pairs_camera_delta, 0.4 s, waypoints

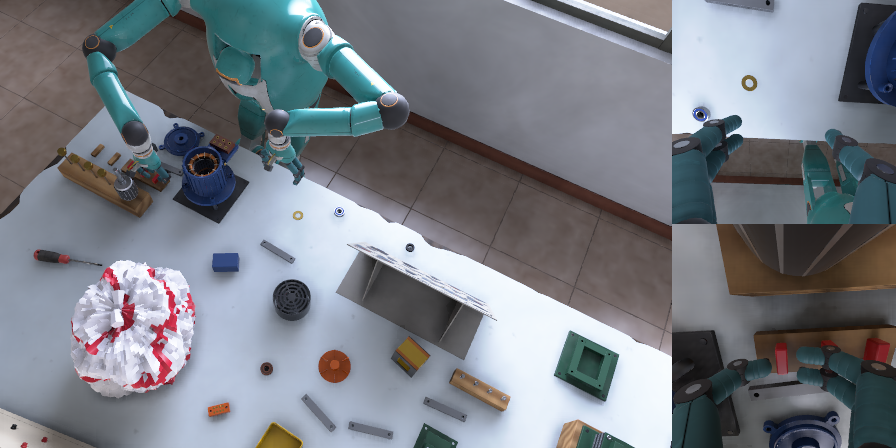R -587 -152 1743, -4 46 89, -88 -44 19, 24, tips 0 -21 129, 12 20 130, -12 20 130. L -165 -161 1630, -5 45 89, -88 -44 17, 91, tips 0 55 145, 12 -54 146, -12 -54 147. Base. Camera 1529, 4 -46 -89

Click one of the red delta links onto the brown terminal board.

R: position x=+0 y=+3 z=+6 rotation rx=-0.2 ry=-0.1 rz=+0.0 grip=-1 thumb thumb_x=+0 thumb_y=+2 thumb_z=+0 index index_x=+0 index_y=-2 index_z=+0 middle middle_x=+0 middle_y=-2 middle_z=+0 | L: position x=+0 y=+0 z=+0 grip=+1 thumb thumb_x=+0 thumb_y=+0 thumb_z=+0 index index_x=+0 index_y=+0 index_z=+0 middle middle_x=+0 middle_y=+0 middle_z=+0 | base forward=+0 left=+0 turn_left=+0.0
